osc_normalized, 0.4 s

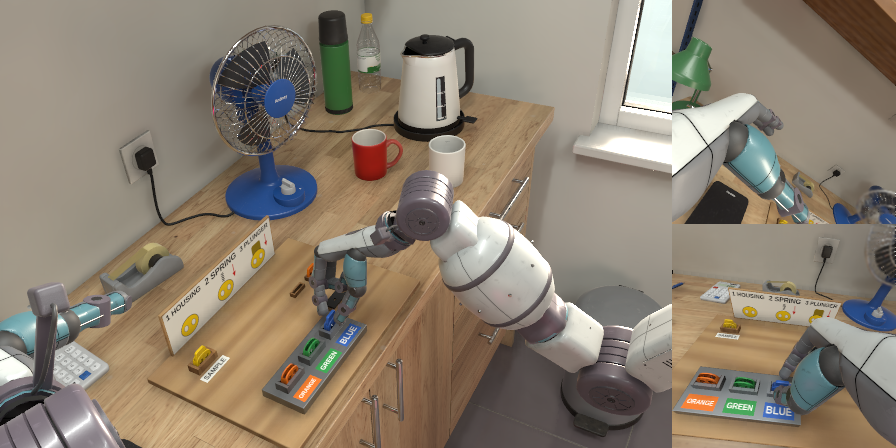R 739 -201 71, 12 40 -91, 94 -34 -3, 4, tips 21 40 153, 24 76 155, 9 53 84. L 814 241 456, 31 -87 -37, -94 -34 1, 119, tips 21 13 152, 30 -130 154, 6 -130 154. Camera 357 549 873, 35 -72 -60, -92 -38 -8

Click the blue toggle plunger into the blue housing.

[0.008, -0.002, 0.048, 0.000, 0.000, 0.000, 0.92, 0.000, 0.000, 0.000, 0.000, 0.000, 0.000, 0.000, -0.004, 0.008, 0.000, 0.000, 0.000, 0.000, 0.000, 0.000, -1.00, 0.000, 0.000, 0.000, 0.000, 0.000, 0.000, 0.000, 0.000, 0.000]
